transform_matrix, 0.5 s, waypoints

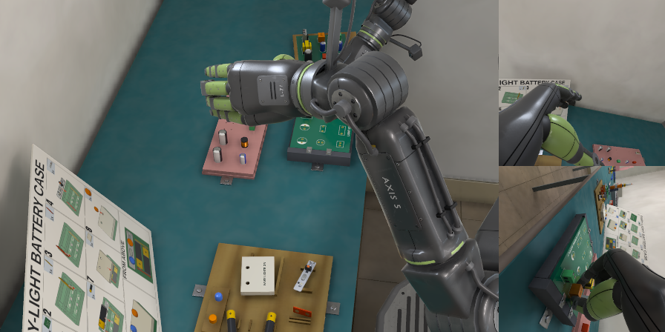R 413 -185 42, 66 5 -75, -2 100 5, 6, tips 15 33 125, 16 62 126, 7 45 63, -10 43 56, -22 41 51. L 467 282 463, 22 -81 -55, -96 -27 1, 96, tips 15 12 123, 21 -106 124, 4 -106 125, -13 -107 122, -28 -104 102. Base. Camera 310 992 1022, 17 -69 -71, -98 -19 -5
right matrix: -0.755 -0.016 0.656 0.413 0.022 0.999 0.049 -0.185 -0.656 0.052 -0.753 0.042; gripper: 0.006; thumb: 0.015 0.033 0.125; index: 0.016 0.062 0.126; middle: 0.007 0.045 0.063; ring: -0.010 0.043 0.056; little: -0.022 0.041 0.051
left matrix: 0.155 -0.963 0.219 0.467 -0.526 -0.268 -0.807 0.282 0.836 0.010 -0.548 0.463; gripper: 0.096; thumb: 0.015 0.012 0.123; index: 0.021 -0.106 0.124; middle: 0.004 -0.106 0.125; ring: -0.013 -0.107 0.122; little: -0.028 -0.104 0.102
base: 0.000 0.000 0.000

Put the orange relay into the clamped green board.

right matrix: -0.755 -0.016 0.656 0.414 0.022 0.999 0.049 -0.185 -0.656 0.051 -0.753 0.047; gripper: 0.023; thumb: 0.015 0.019 0.125; index: 0.016 0.075 0.126; middle: 0.007 0.044 0.065; ring: -0.010 0.041 0.058; little: -0.022 0.040 0.054
left matrix: 0.156 -0.963 0.219 0.467 -0.527 -0.268 -0.807 0.282 0.836 0.011 -0.549 0.463
